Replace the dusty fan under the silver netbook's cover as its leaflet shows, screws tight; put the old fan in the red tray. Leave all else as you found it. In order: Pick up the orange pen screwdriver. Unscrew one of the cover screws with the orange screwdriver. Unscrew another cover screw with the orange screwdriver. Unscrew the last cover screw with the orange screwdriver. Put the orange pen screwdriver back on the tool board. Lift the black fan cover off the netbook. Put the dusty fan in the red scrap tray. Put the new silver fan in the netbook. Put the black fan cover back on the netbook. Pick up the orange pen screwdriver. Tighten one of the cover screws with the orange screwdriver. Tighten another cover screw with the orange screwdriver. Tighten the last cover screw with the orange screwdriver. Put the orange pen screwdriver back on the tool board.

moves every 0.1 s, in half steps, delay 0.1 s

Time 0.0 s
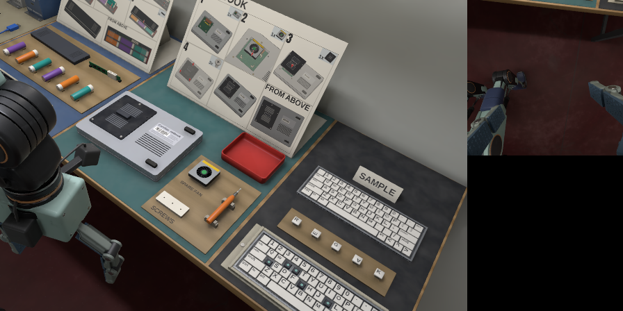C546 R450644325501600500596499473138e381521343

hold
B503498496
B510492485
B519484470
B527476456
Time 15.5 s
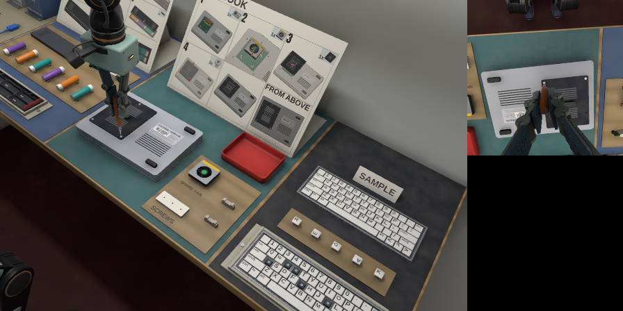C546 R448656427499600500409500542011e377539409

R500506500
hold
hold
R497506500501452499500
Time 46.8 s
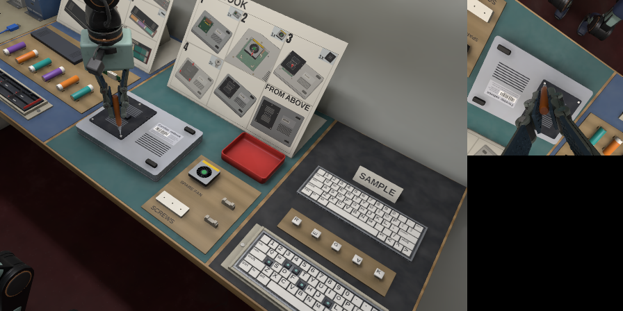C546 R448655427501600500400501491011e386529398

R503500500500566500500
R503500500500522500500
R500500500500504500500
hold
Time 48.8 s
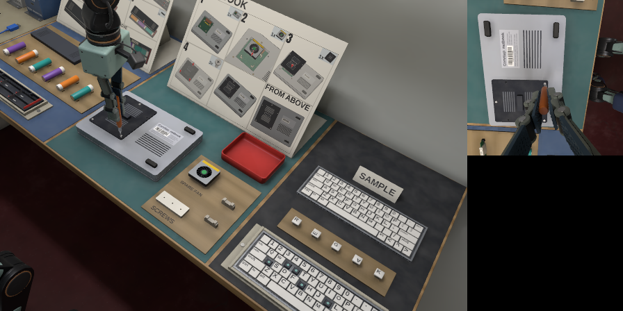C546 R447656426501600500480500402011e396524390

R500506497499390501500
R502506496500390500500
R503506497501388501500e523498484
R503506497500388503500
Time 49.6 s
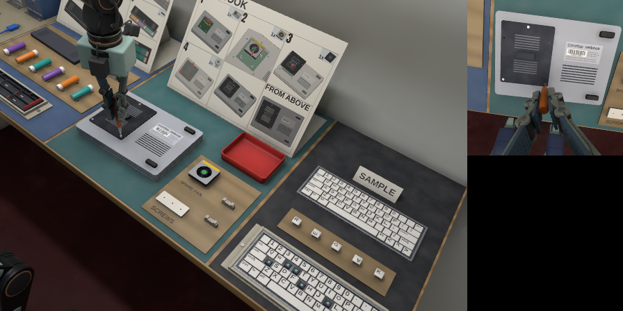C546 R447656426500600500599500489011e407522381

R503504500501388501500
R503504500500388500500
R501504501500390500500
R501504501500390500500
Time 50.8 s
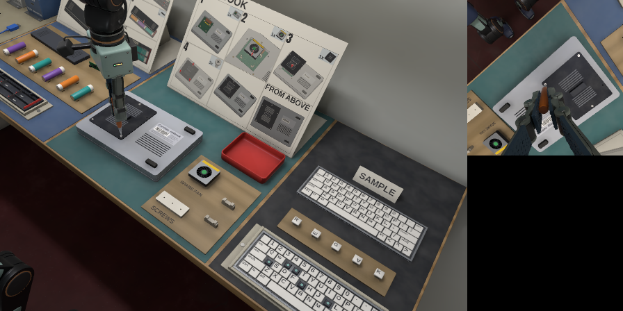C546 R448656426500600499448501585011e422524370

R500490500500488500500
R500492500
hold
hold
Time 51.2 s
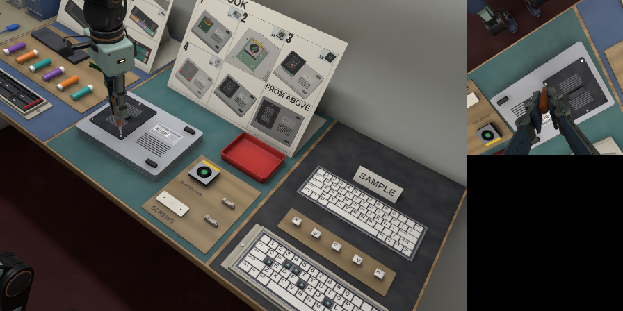C546 R448654426500600499439501579011e422524369

hold
R500496500
R500492500500508500500
R500490503500548503500
R497490506497590506500
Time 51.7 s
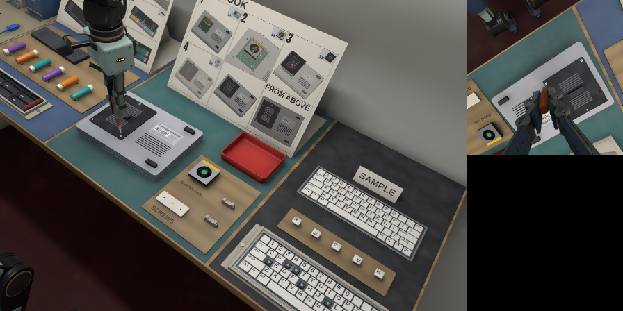C546 R448654426500600499440501580011e422523368

R494494505496610504500
R490498504497612500500
R487500507499612499500e464490520
R484500506500612500500
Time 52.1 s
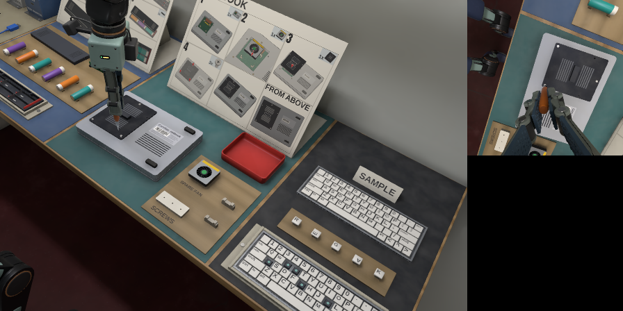C546 R447652427497600499512501599011e418522372

R484500506499612499500
R484500506499614499500
R481500509499612499500
R480500511500614500500
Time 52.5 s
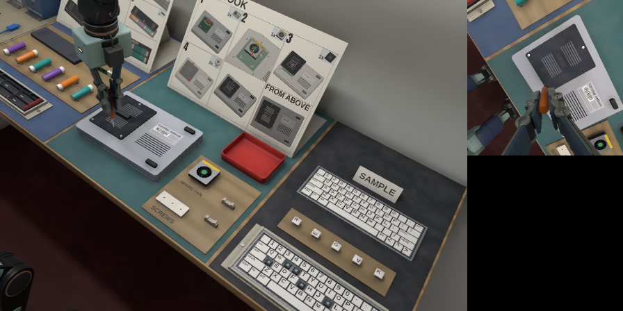C546 R444652429498600502583501556011e410521376

R480500511500614500500
R480500511499614499500
R478500512499614499500
R480500513499612499500
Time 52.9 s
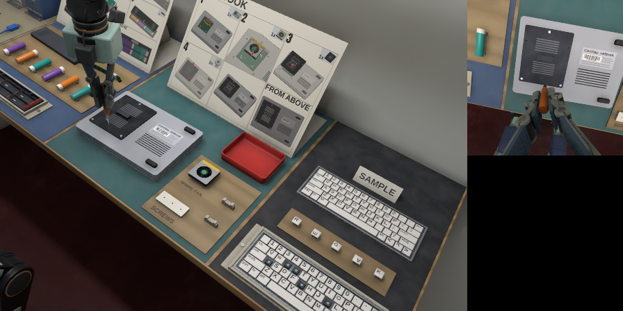C546 R440652431499600503599501484011e403520379

R480500513500612500500
R480500513501612499500
R481500515500612497500
R481500515499614499500
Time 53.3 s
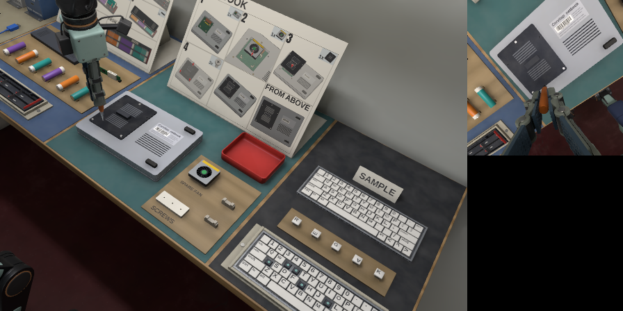C546 R435652434502600502544501410011e395520383

R484500515500614500500
R485500514500614500500e459512530
R487500512500614500500
R488500514499612499500
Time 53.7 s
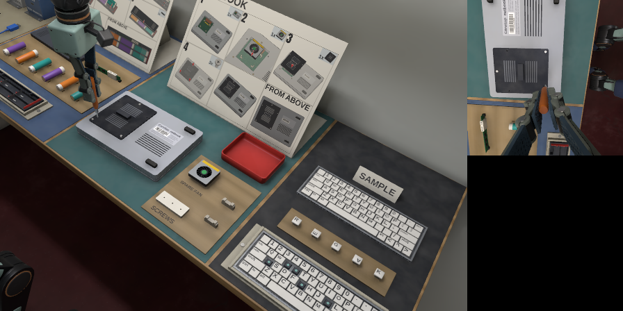C546 R431652437503600499459501409011e387522389

R490500512500612497500
R491502511501614499500
R493508507500614500500
R495512507500606500500
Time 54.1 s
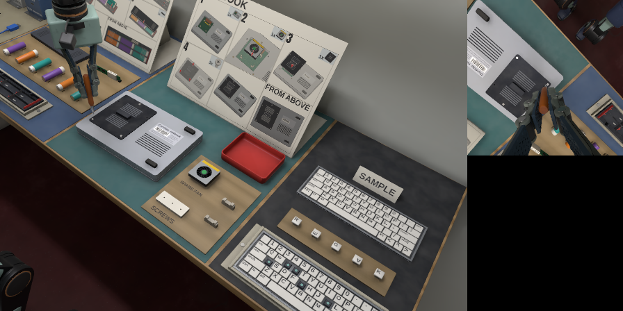C546 R429652440502600498404501471011e379526395

R497516506500566500500
R499514501500522500500
R501508499500504500500
hold
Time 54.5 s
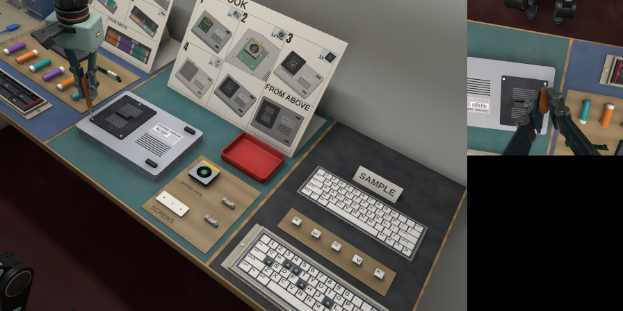C546 R428655441500600497402501521011e375530400

hold
R500504500
R500508500
R499510501
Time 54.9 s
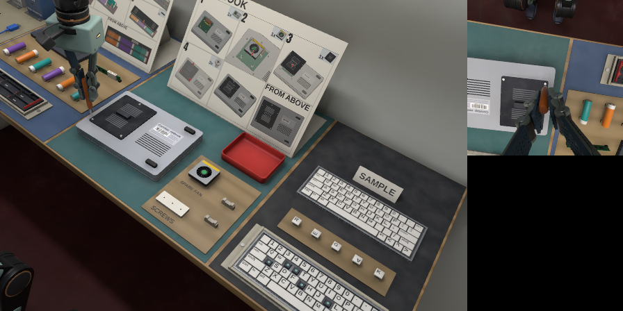C546 R428656441500600497402501522011e375530400

R499510501
R500508500
hold
hold
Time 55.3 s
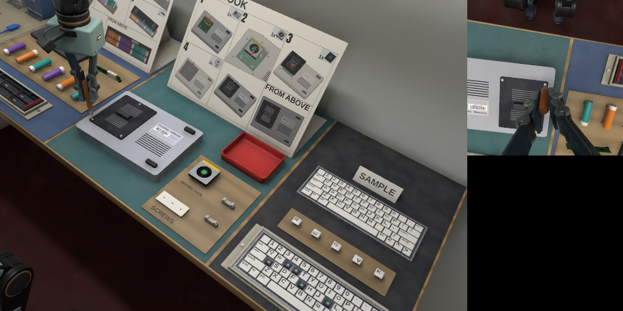C546 R428657441500600497402501522011e376531401

R497508500501450499500
R496508498503400500500
R496508498503382500500
R499508499501382501500
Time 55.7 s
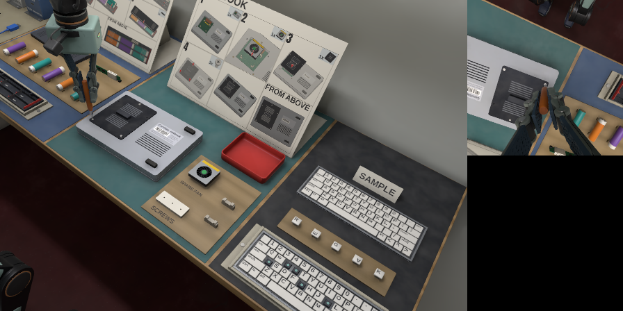C546 R428657441502600498401501485011e378529399

R499508499501380501500
R499508499501380501500
R500508497501380501500
R500508497500382500500
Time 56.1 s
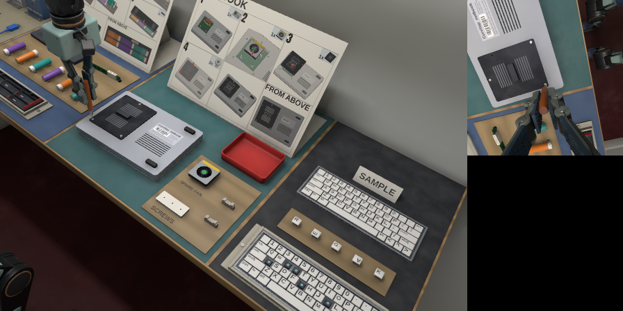C546 R427657440502600500449501414011e386525393

R500508497500380500500
R501508499499380501500
R503508497500380503500
R503508497501380501500
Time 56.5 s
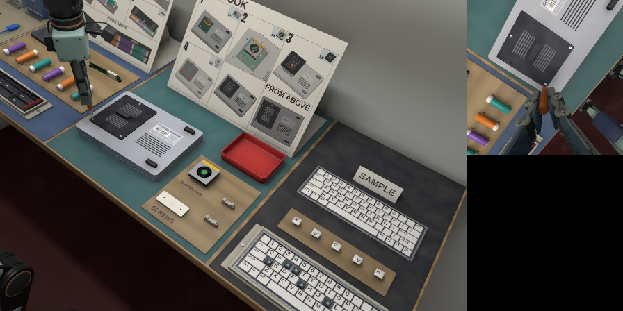C546 R427657439502600501535501406011e393523389

R501508499501380501500
R503508500500382500500
R503508500500380500500
R503508500500380500500
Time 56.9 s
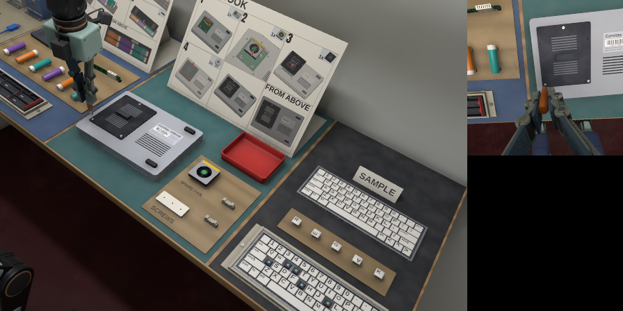C546 R428657439500600502595501469011e401522385

R504508502499380501500
R504508502499380501500
R504508502501380501500
R503508503501380501500e529510493
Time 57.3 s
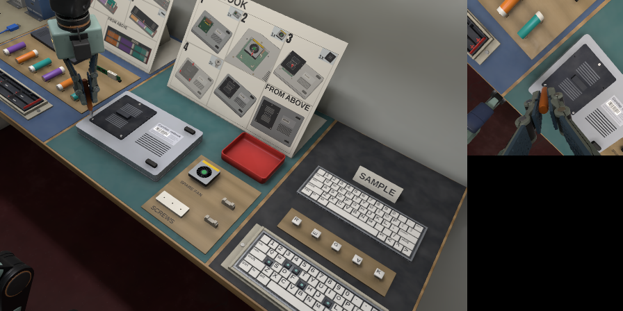C546 R428657439498600500584501555011e409523382

R503508503500382500500e528510495
R501508504500382500500e533512494
R500508503501382501500e534512493
R501508501501380501500
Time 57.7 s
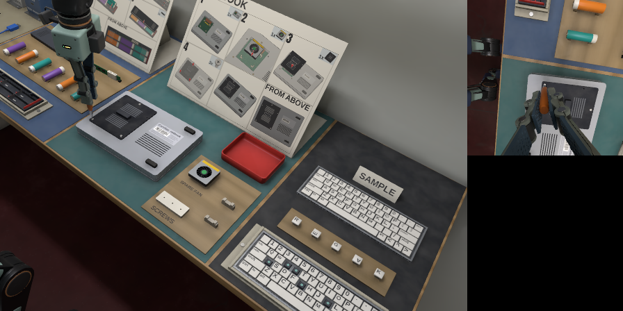C546 R428657440498600499521501598011e416525380

R500508503500380500500
R500506503500388500500
R500496500500430500500
R501488499501482501500
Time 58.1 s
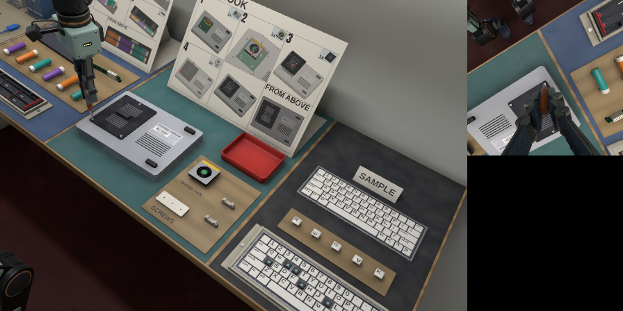C546 R428657441500600498430502572011e422527378

R501486499500544500500
R500494500500594500500
R501500499499614499500
R502500496499616499500
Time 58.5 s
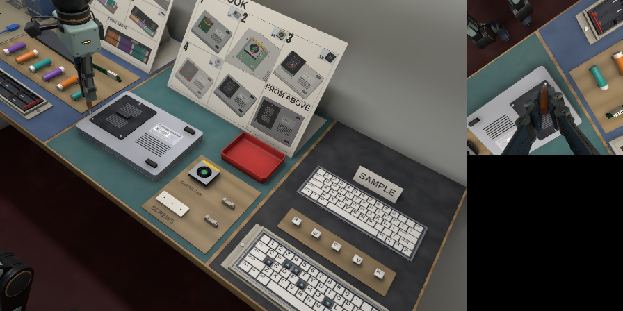C546 R428655440499600498451501587011e420526378

R500500497501618499500
R497500497501618499500
R497500497499616499500
R497500497499616499500
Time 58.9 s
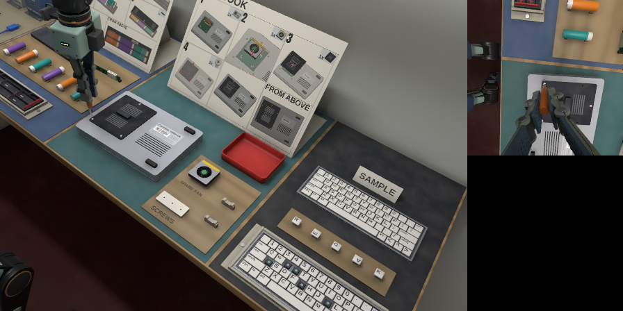C546 R428655440498600500537501593011e413523380

R499500499500616500500
R497500497500618500500
R499502499500618500500
R497500500499618499500
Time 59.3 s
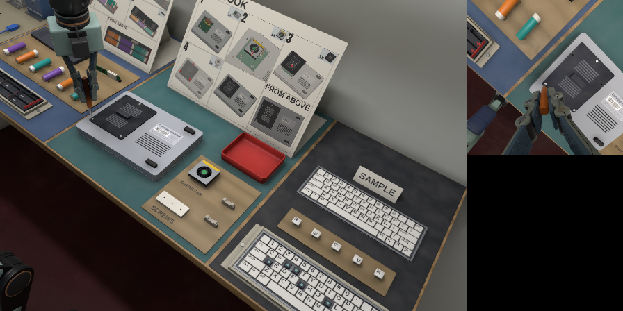C546 R428655439498600501595501530011e406522382

R497500500499618499500
R496500501499618499500
R497500503500618500500
R499500501501616499500
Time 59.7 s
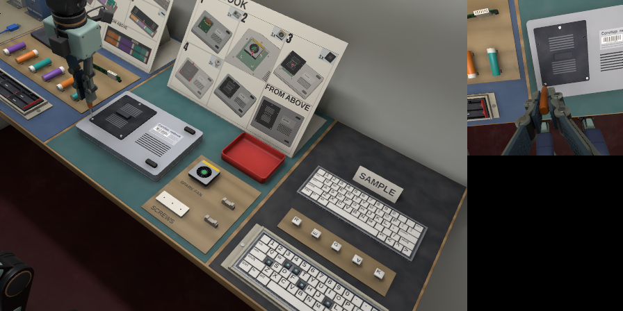C546 R427655439500600502583501444011e399522385

R499502501500616497500
R497502503499618499500
R500500506500618500500
R503500503501616499500
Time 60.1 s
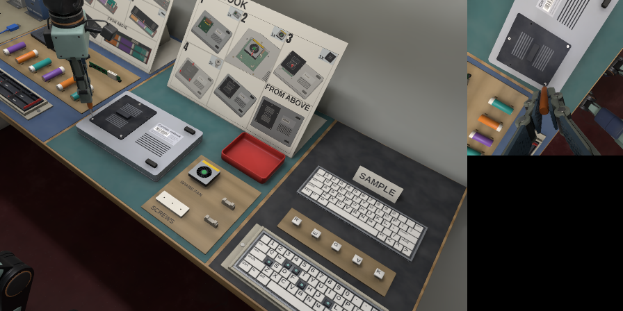C546 R427656439502600501519501402011e392522388

R501500501499618499500
R501500501499618499500
R503500503499616499500e461516525
R503502503501618499500
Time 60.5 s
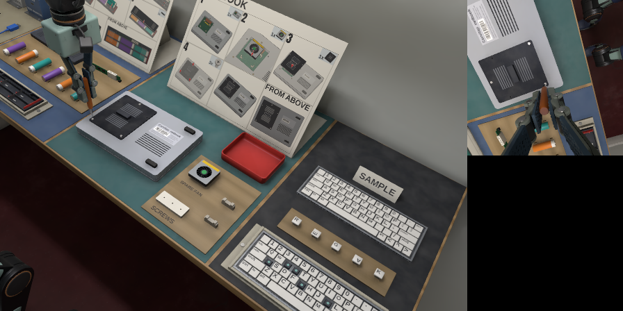C546 R427655440502600499428501431011e385524393

R501502501501618499500
R501500499499610499500
R501500499499566499500
R501500501500524500500
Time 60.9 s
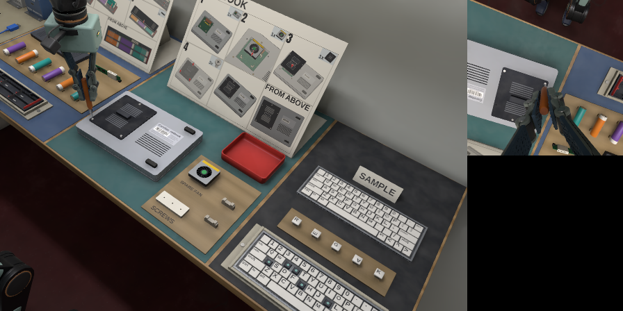C546 R428656440501600498401501511011e377528398

hold
R500500500
hold
hold
hold
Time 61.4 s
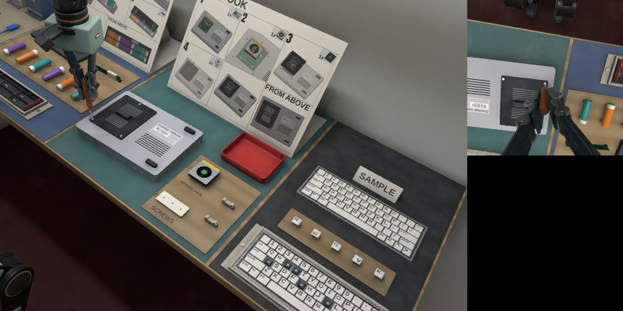C546 R428656441501600498402501521011e377529398

R499500499
hold
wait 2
R500504500501502501500
R500508500503502500500
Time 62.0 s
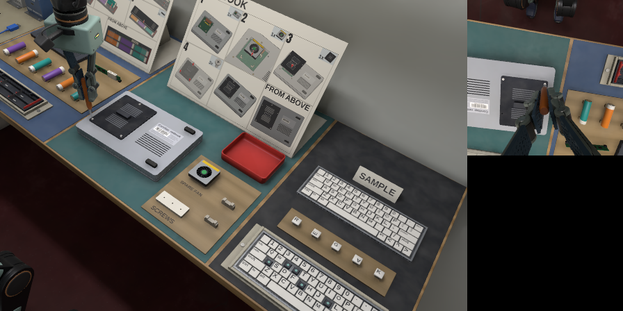C546 R428656440501600498402501521011e377528398

R500510500503500500500
R500510500501492501500
R499508499501450501500
R497508500500406500500
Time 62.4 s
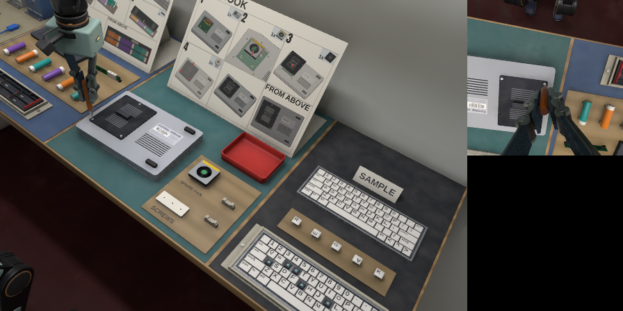C546 R428657440500600500401500514011e378529398

R496508498500386500500
R496508498499380501500
R497508497500382503500
R499508499500380503500
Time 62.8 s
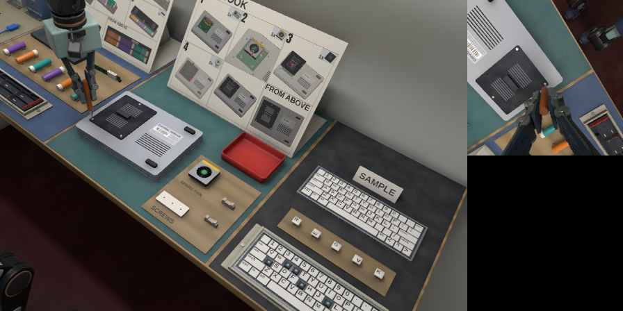C546 R427657440501600500423501436011e384526395

R500508497500380503500
R500508497500380503500
R500508497500382503500
R500508497501382501500
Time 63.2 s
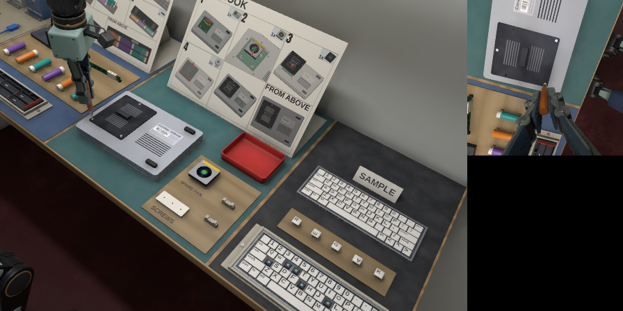C546 R427657440500600500503500400011e392524390

R500508497501380501500
R501508499500380500500
R503508500499380501500
R503508500500380503500
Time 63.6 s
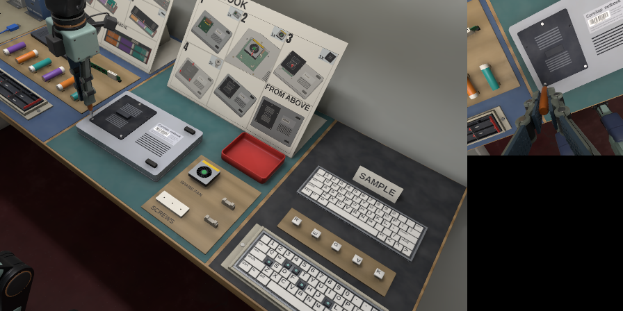C546 R427657439501600500579500439011e398523387

R503508500500380503500
R503508500501382501500
R503508500501382501500
R503508500501380501500
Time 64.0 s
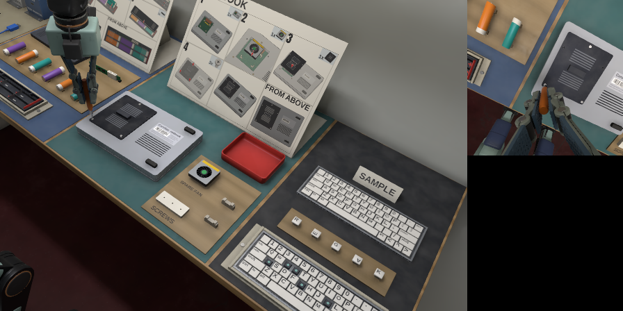C546 R428657439500600500597500524011e406523384

R503508500499380501500
R501508501499380501500
R501508501500382500500
R501508501501382501500
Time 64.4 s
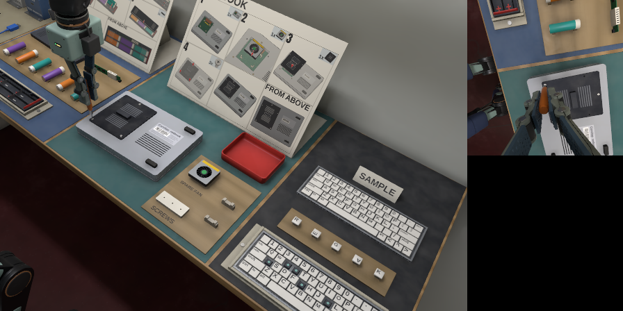C546 R428657440500600499542501591011e413524381

R501508501501380501500
R501508504500382500500
R500506503500382500500
R500506503499388501500
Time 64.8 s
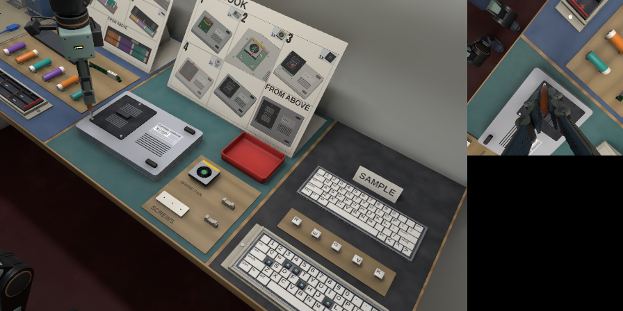C546 R428657440501600499456501590011e420526378

R501496501500428503500
R500486500501482501500
R500486497501546499500
R500494497499594499500
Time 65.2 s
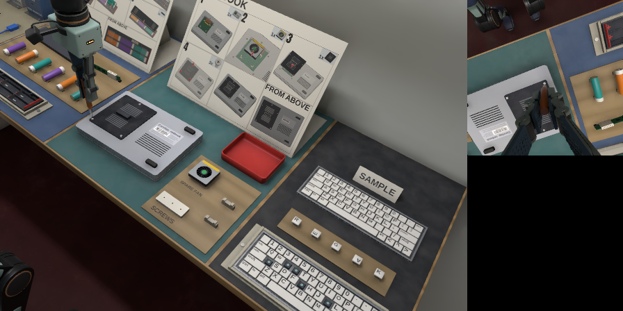C546 R428655440500600500428500569011e424527375

R501502499500614500500
R501502499499616499500
R499500496499616499500
R499498499500616497500
